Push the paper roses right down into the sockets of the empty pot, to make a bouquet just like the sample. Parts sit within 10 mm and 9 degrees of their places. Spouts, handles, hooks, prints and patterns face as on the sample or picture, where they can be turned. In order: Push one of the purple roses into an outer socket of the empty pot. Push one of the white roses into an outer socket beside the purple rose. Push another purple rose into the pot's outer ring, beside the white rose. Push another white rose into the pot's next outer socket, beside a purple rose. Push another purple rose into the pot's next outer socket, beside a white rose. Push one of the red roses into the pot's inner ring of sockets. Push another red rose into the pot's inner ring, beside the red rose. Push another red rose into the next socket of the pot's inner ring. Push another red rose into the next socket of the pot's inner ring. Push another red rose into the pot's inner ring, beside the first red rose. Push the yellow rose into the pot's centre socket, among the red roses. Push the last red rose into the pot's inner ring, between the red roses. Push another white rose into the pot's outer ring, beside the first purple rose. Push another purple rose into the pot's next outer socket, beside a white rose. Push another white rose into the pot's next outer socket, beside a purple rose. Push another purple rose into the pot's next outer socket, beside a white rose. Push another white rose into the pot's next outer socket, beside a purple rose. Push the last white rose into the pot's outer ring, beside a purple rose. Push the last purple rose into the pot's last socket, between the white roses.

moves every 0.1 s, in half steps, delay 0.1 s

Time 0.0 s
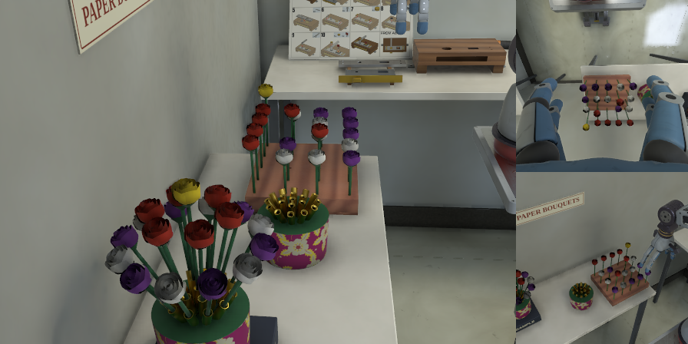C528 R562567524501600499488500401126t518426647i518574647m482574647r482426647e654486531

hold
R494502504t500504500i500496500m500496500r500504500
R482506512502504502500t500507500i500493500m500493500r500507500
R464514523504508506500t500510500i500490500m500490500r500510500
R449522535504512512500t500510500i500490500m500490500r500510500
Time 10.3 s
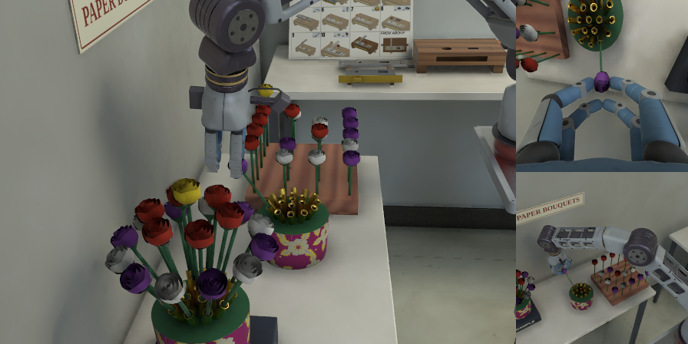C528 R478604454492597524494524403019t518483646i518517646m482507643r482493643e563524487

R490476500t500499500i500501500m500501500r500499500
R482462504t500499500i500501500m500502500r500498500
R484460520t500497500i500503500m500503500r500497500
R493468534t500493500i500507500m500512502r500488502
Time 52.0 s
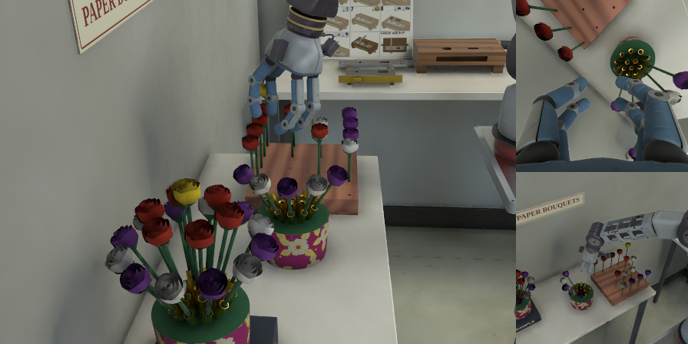C528 R498595478472596502563520425040t519472647i518528646m482528647r482472647e594493511

R445532577488528484500
R447542575488528484500
R455556561488524486500
R469564543492518490500
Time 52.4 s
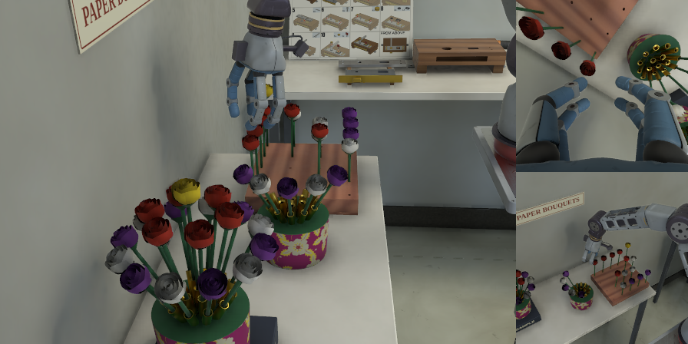C528 R487601493483598497548506413040t519472647i518528646m482528647r482472647e581499516

R484558522496510494500
R494544508
R498526500
R500512498
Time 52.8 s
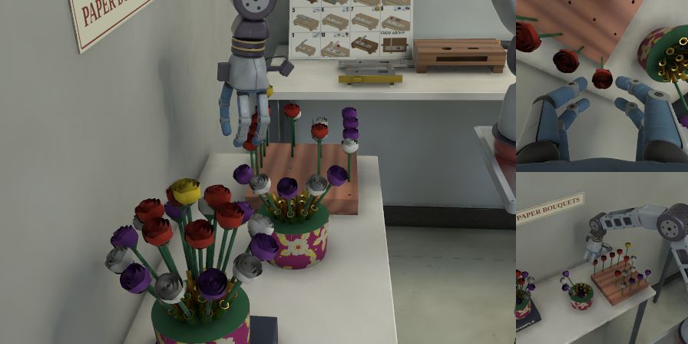C528 R483613499488599495540500408040t519472647i518528646m482528647r482472647e572504518

hold
hold
hold
R500502498t500504500i500497500m500497500r500504500
R500504496t500505500i500495500m500495500r500505500
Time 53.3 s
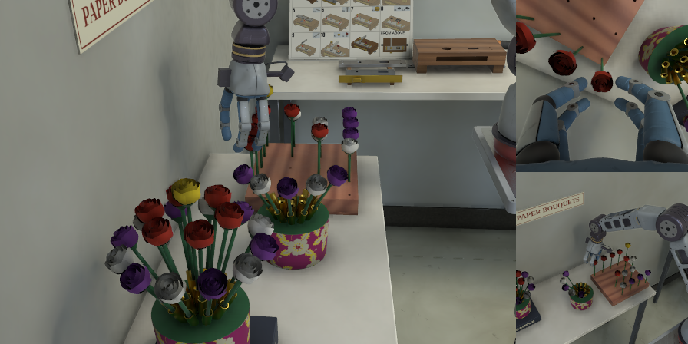C528 R483614499487599495540500409040t519472647i518528646m482528647r482472647e572505517

Rt500505500m500495500r500505500
Rt500504500i500495500m500495500r500505500
Rt500503499i500496499m500496499r500504499
Rt500507498i500491498m500491498r500509498
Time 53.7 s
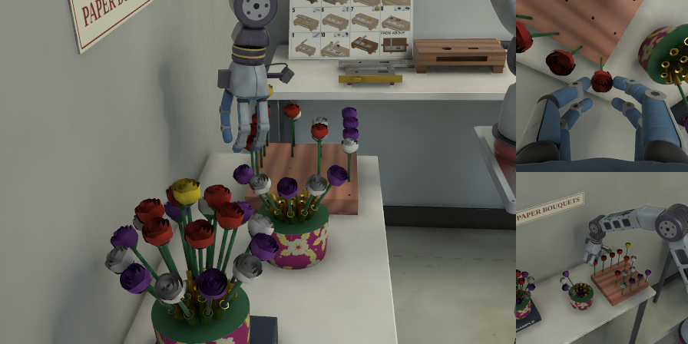C528 R483615498487599495540500409029t519478647i518523647m482522647r482478647e571505517

R500498500t500510497i500487496m500487496r500513496
R500494500
R500480500t500510497i500487496
R500464500t500507498i500490497m500500501r500500501
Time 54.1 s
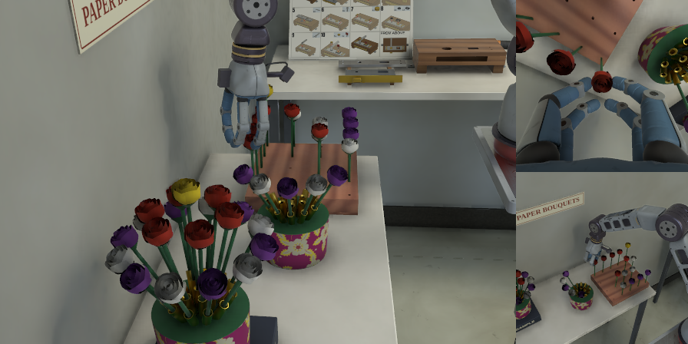C528 R483614498487599495540500409024t519480646i518520646m482510643r482490643e572505517

R500440494500502500500t500505499i500493499m500504502r500496502
R502420484500502498500t500503499i500495499m500506502r500494502
R503416456504504492500t500502499i500497499m500506501r500494501
R503424430506508488500i500498499m500505501r500495501
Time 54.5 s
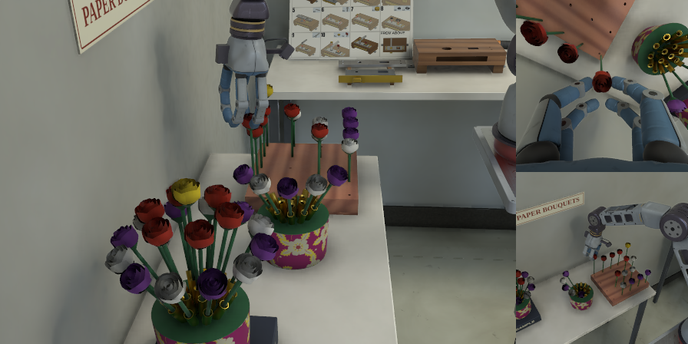C528 R483601496488599495540500408023t519481646i518520646m482513645r482487645e575502517

R502436408508510484500t500501500m500504501r500496501
R504444402508510484500i500499500
R506458396508510484500m500502501r500498501
R508466394508510484500t500501500
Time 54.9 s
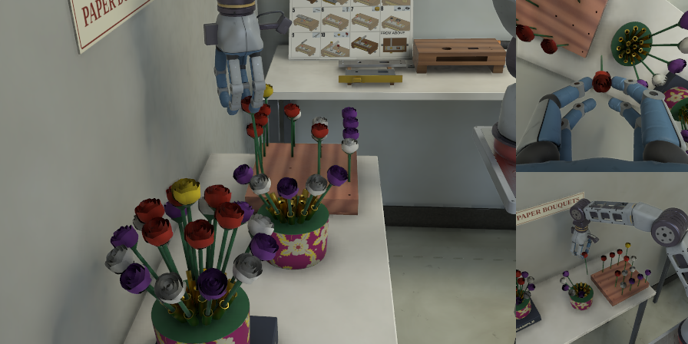C528 R484588478499600501534501406024t519480647i518521646m482518646r482482646e573505509

R510484400508508486500
R512502414506506490500i500499500m500501500r500499500
R513518446502504494500
R510530476500502496500
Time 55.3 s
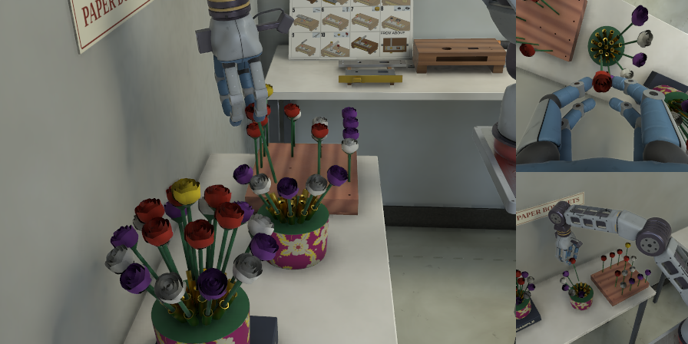C528 R486585459508600506529504404025t519480647i518521647m482519646r482481646e567514497

R506524496
R502514498
hold
hold
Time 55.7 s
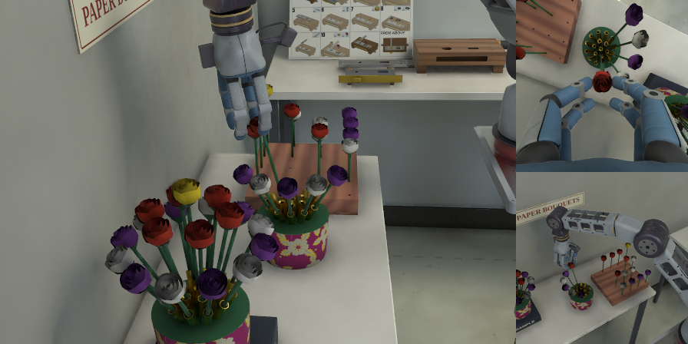C528 R487589457509599506528503404025t519480647i518521647m482519646r482481646e566516495

hold
R498504502498500498500
R496508502496500498500
R496512502496502498500
R500512502
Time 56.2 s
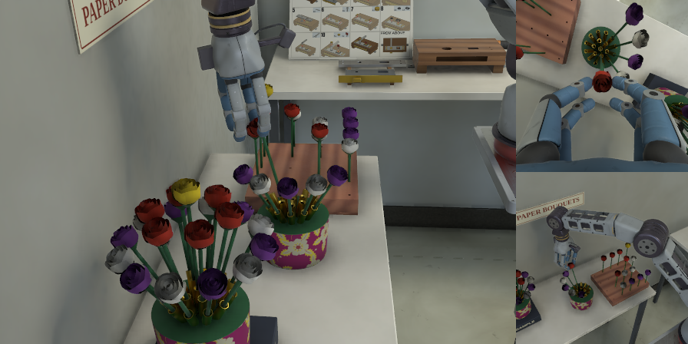C528 R487590457510599504528502404025t519480647i518521647m482519646r482481646e566516496

R502512502m500501500
R502510500
R502506500
R502504500
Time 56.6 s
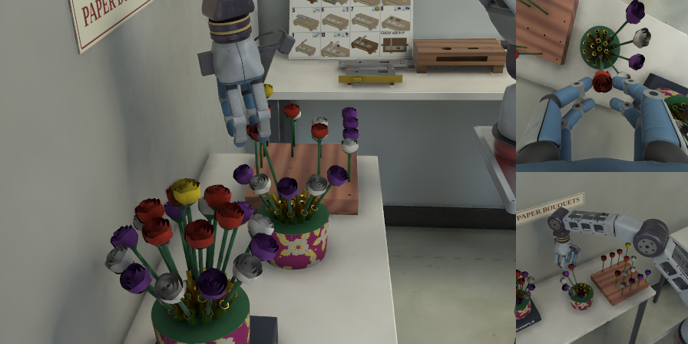C528 R487592458510599503527501404025t519480647i518521647m482520646r482481646e566516496

hold
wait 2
R500502500t500504499i500493498m500495499r500504499
R500504500t500507498i500488496m500490497r500509497
R500508502t500509497i500486495m500488496r500512496
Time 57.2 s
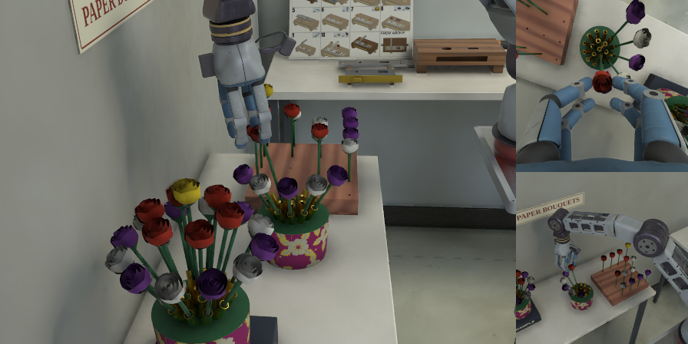C528 R487593458510599503527501404025t519480647i518521647m482519646r482481646e566516496

R502510502
R502510502t500510496i500486495m500494498r500506498
R502508500t500510497i500487496
Rm500498500
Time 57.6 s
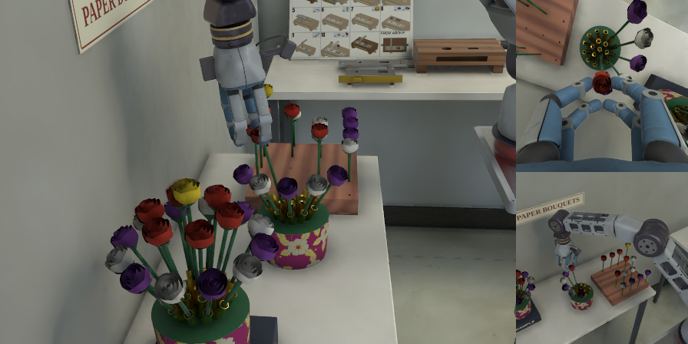C528 R488594458510599503527501404020t518482646i518518645m482508642r482493642e566516496

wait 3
R500502500t500504499i500494498m500499500r500501500
R500500500t500499500i500501500m500500499r500501500
R500496500m500501500r500499500
R498490500t500499500i500501500
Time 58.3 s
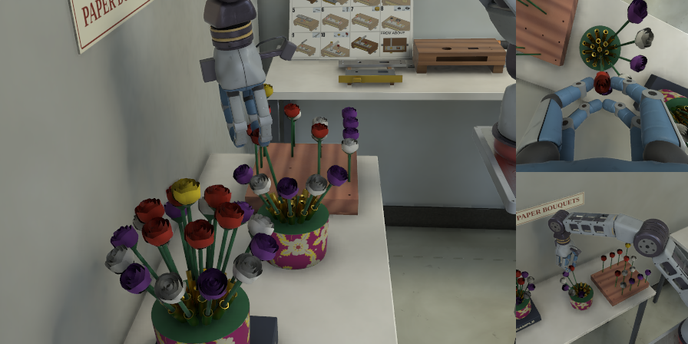C528 R488595458510599503527501404019t518483646i518518646m482507643r482493643e566516496

R492474502t500499500i500501500m500502500r500498500
R486460508t500499500i500501500r500498500
R484464522t500495500i500505500m500506501r500494501
R485478534t500492500i500509501m500514503r500486503
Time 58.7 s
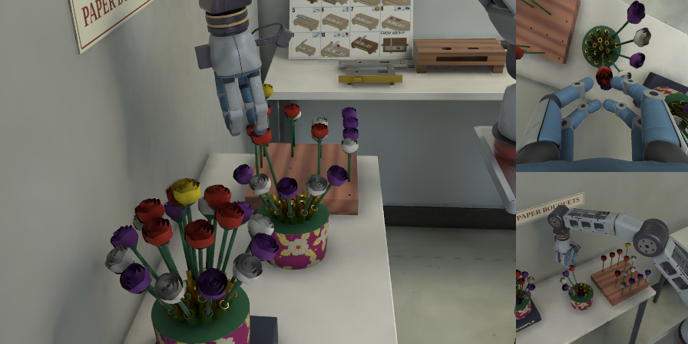C528 R486589459510599503527501404023t518481646i518520646m482509642r482491642e565516496

R491496530t500492500m500516503r500485503
R498512516r500487502
R504524504i500501500m500508501r500492501
R506524502m500504501r500496501
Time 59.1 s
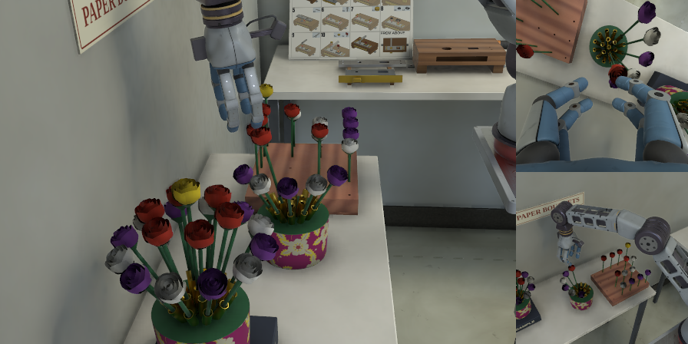C528 R484589464510599503527500404040t518472646i518528647m482525646r482475645e565516499

R506526502r500498501
R506528502i500501501
R506524502i500502501
R504518502m500501500
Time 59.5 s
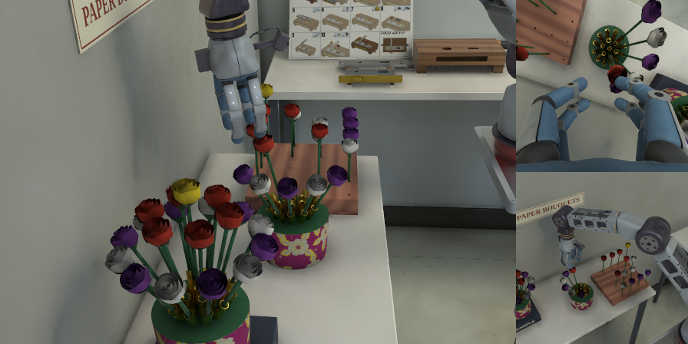C528 R485593464510599503527500404039t518472646i518527646m482527646r482472646e565515499

Ri500502501
hold
Ri500503502
Ri500503502
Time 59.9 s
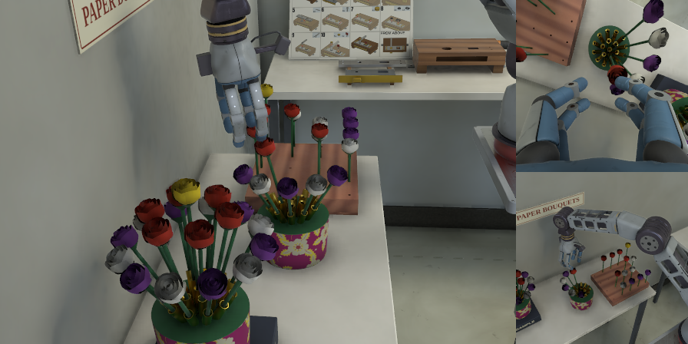C528 R486595465510599503527500404039t518472646i518527646m482528646r482472646e565515499

R500502500
R496492502500498502500
R494480512500498504500i500502501
R493476542500500506500i500500499
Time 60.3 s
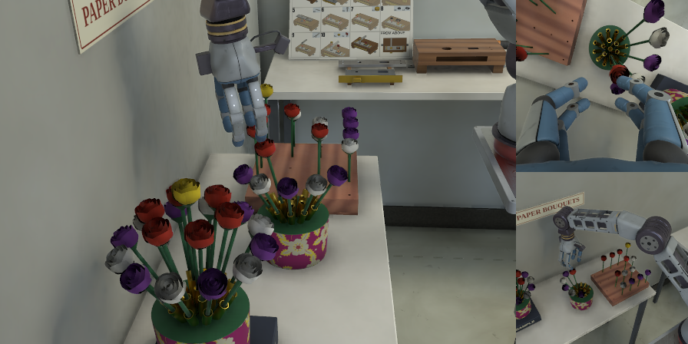C528 R485594465510599503528500404042t518472646i518530648m482528646r482472646e565515500

R493484574498500508500i500499499
R494502598496500512500i500498499
R498516608496500514500
R502530610496500514500
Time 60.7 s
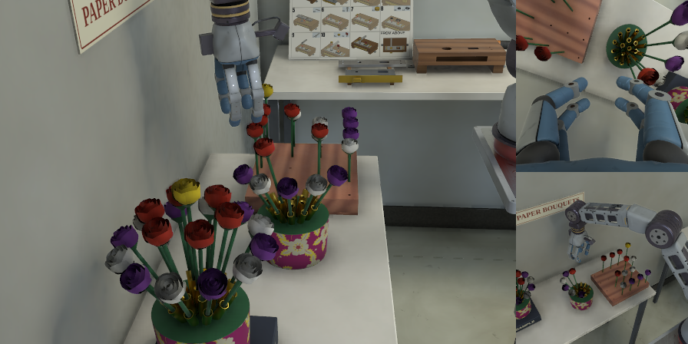C528 R484592480503600501528500404041t518472646i518529647m482528646r482472646e569509507

R502536608496500516500
R502544604496500516500
R502550598496500514500
R504558584496500512500
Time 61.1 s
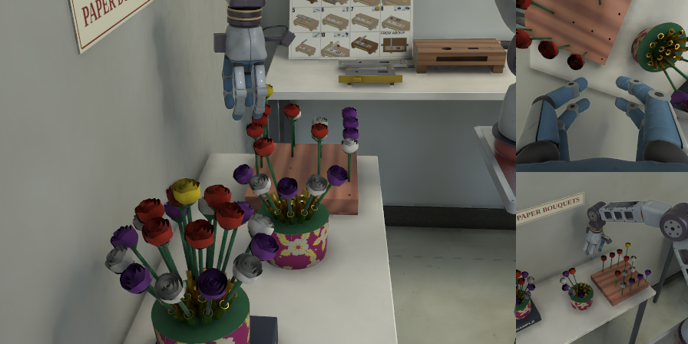C528 R484600502492600498528500404040t518472646i518528647m482528646r482472646e575502518

R503558564498500510500
R501556536
R500546514500498502500
R500528502
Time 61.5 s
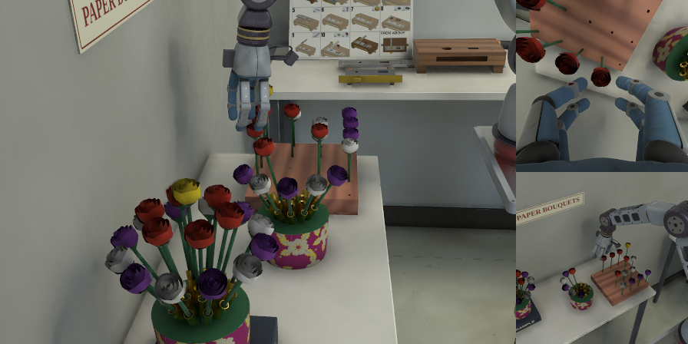C528 R484611513487599496528500404040t518472646i518528647m482528646r482472646e575502524

R500512500500500500500
hold
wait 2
R500502498t500503500i500496500m500497500r500503500
R498504498t500504500i500495500m500495500r500505500
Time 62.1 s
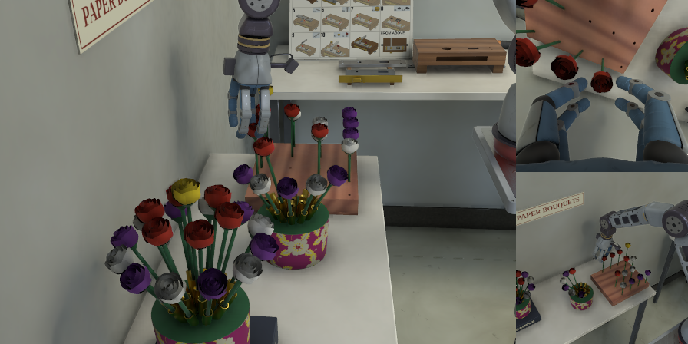C528 R484614514487599496528500404040t518472646i518528647m482528646r482472646e574503524

R498504498t500504500i500495500
Rt500504500i500495500m500496500r500505500
Rt500501500i500498500m500499500r500501500
Rt500504499i500493498m500494498r500507498
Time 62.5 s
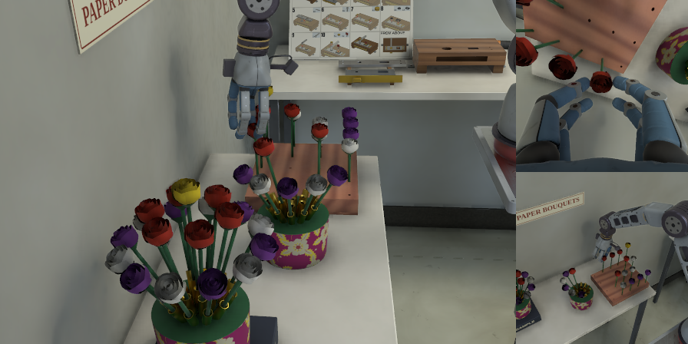C528 R484615513487599496528500404030t518477646i518523647m482524646r482477646e573503523

R500498500t500508498i500488497m500488497r500511497
R500494500t500509497i500487496m500487496r500513496
R500480500
R502464498t500510497i500487496m500494498r500506498
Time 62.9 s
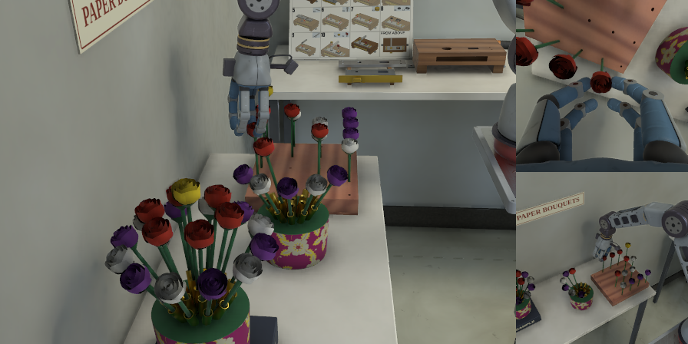C528 R484614513487599496528500404025t518479646i518519646m482514644r482487644e573503523

R504440492t500508498i500489496m500498500r500502500
R506424480502500500500t500507499i500491497m500501501r500499501
R511424450506500500500t500504499i500493498m500505502r500495502
R517436420508500500500t500503499i500496499m500506502r500494502
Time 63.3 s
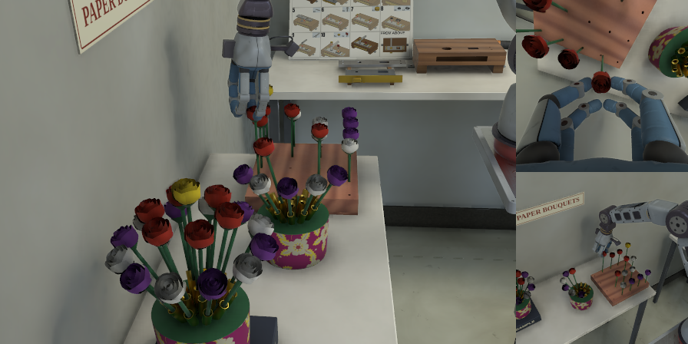C528 R485603511487599497528500404022t518480646i518518646m482509643r482492643e578500523

R522448400510500498500t500502499i500497499m500506502r500494502
R522456398512500498500t500501500i500498500m500505502r500495502
R522464394512500498500i500499500m500504501r500496501
R522468394512500498500t500501500m500503501r500497501
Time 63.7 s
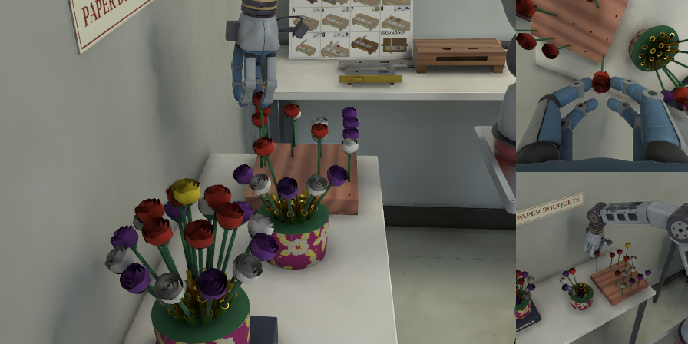C528 R489592493487599504528507404023t518480646i518519646m482516645r482485645e583498515

R524472392512500498500t500501500i500499500
R524476390512500500500t500500499m500502501r500498501
R524480390512500500500i500499500
R524484392510500498500t500501500i500499500
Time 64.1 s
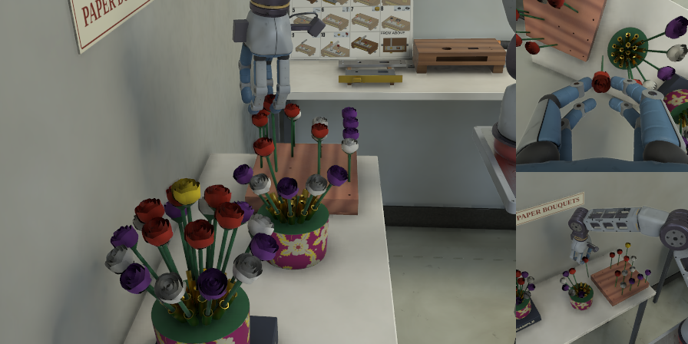C528 R493586471488599513528516405024t518480646i518519646m482518646r482482646e583500504

R524496400508502498500m500500499r500500499
R520508414506500500500t500504499i500494498m500495498r500505498
R515522446504500500500t500503499i500495498m500497499r500503499
R508530476i500496499
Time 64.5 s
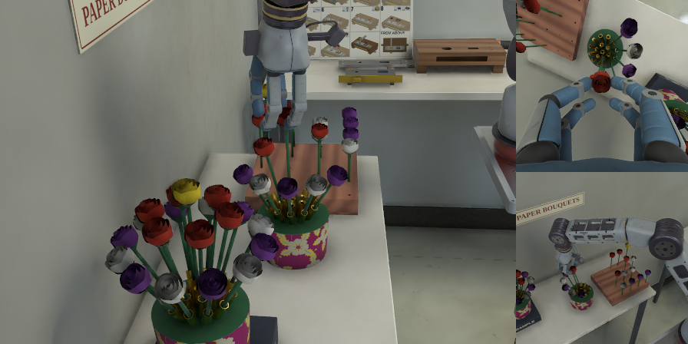C528 R498584451489598519528522406023t518480646i518519647m482518645r482483646e582505492

R502524496t500502500i500498500m500501501r500499501
R500512500t500501500m500502501
R500504502i500498500r500498501
Ri500498499
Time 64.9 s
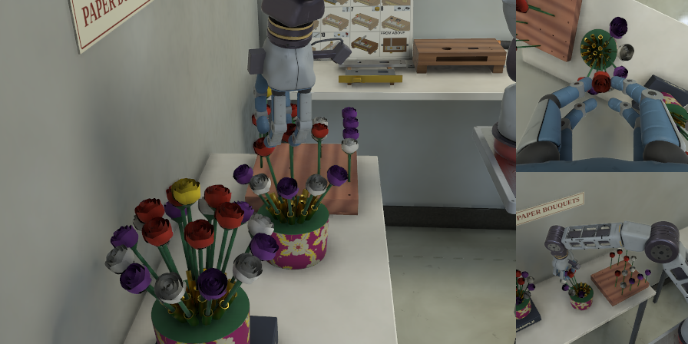C528 R499589448489597520528522407023t518480646i518519647m482517646r482484646e581507490

Rm500501500
Ri500499499r500499500
Ri500499500m500501500
R498502502
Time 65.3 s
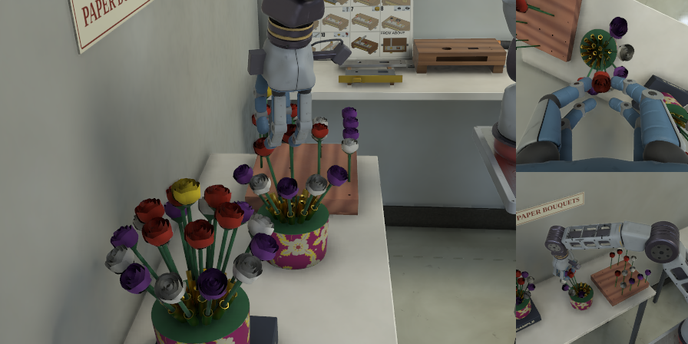C528 R499589448489597520528522407024t518480646i518519646m482518646r482483646e581507490

R494506502t500501500r500499500
R496510504502500500500
R498512502
R500510502
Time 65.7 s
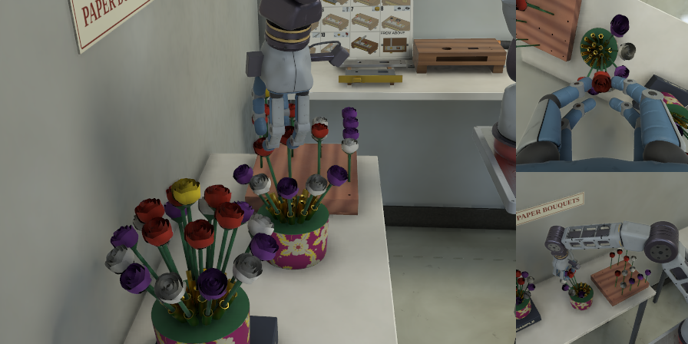C528 R498590449489597520528523407024t518480647i518520647m482519646r482482646e580507490

R500510502
R500506502
R500504502
R500502500
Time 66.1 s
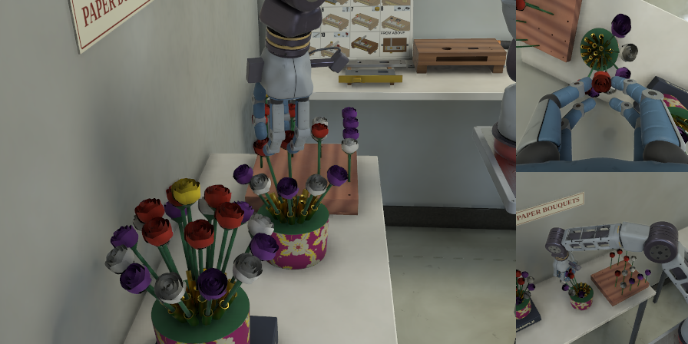C528 R499592449489597521528523407024t518480647i518520647m482519646r482481646e580508490

hold
hold
R500502500t500504499i500493498m500496499r500505499
R500504502t500507497i500488496m500491497r500510496
R500508502t500509497i500486495m500488496r500512496
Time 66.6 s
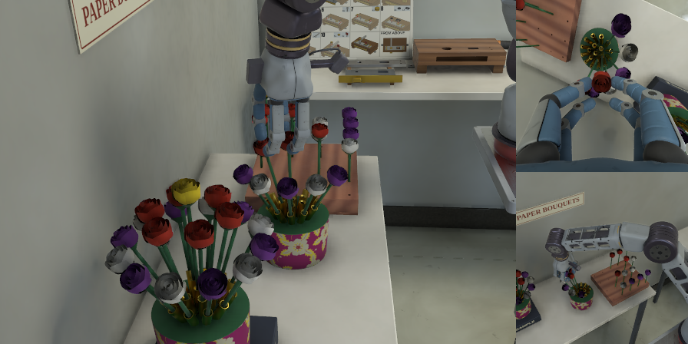C528 R499592449489597521528523407024t518480647i518520647m482518646r482482646e580508490

R500510504t500509497
R500512502t500509497i500487495r500505498
R500510502t500509497i500487496
hold
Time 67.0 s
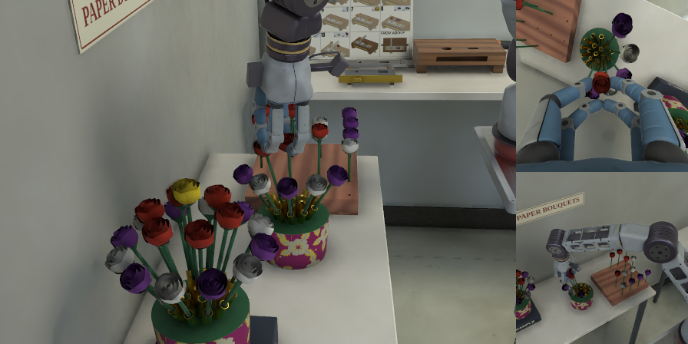C528 R499594450489597521528523407020t518482646i518517646m482508642r482493643e580508490

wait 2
Rt500504499i500495499m500499500r500501500
R500500500t500499500i500501500m500499500r500500501
R500496500m500501500r500499500
R500490500t500499500i500501500
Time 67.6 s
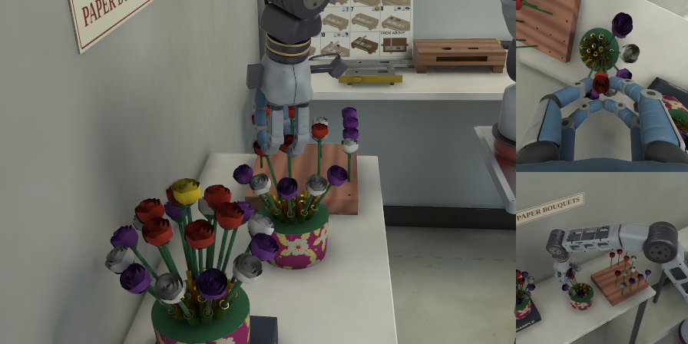C528 R499594450489597521528523407020t518481646i518517646m482508643r482493643e580508490

R498474498t500499500i500501500m500502500r500499500
R496458500t500499500i500501500m500502500r500498500
R492456516t500495500i500505500m500506501r500494501
R489468532t500491500i500509500m500514502r500485502
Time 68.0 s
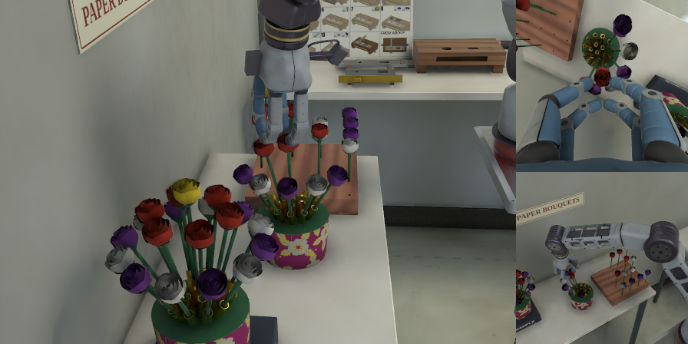C528 R498588450489597521528523407023t518480646i518519646m482510643r482491643e580507490

R491492530t500493500m500515503r500484503
R496510518m500512503r500487503
R500522508m500507502r500492502
R500524506t500500501i500501501m500504501
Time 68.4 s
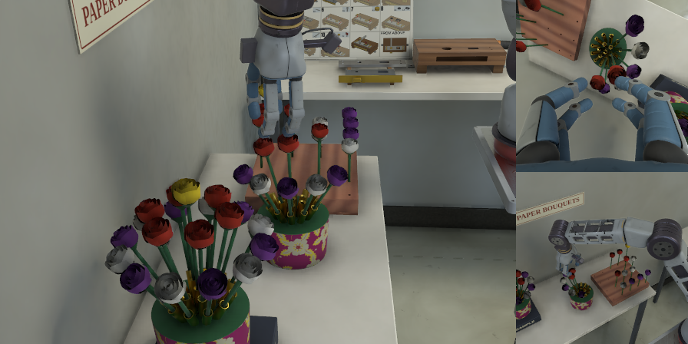C528 R497587455489597521528523407039t518472646i518527646m482525646r482475646e580506493

R500526506i500502501
R500528506
R500524506i500504502m500501500r500499500
R500520504
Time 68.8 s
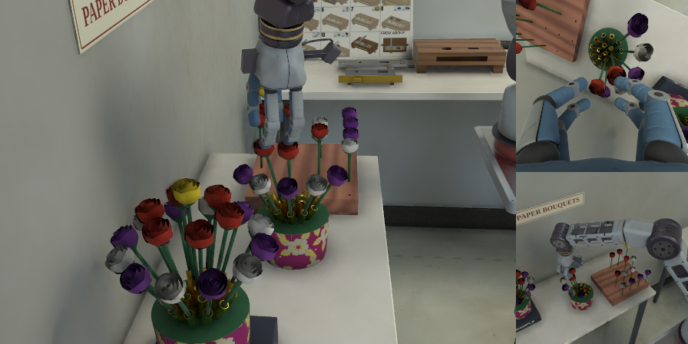C528 R497591456489597520528523407038t518472647i518526645m482527646r482473646e580506493

Ri500504502
R498510502i500504502
Ri500504502
hold
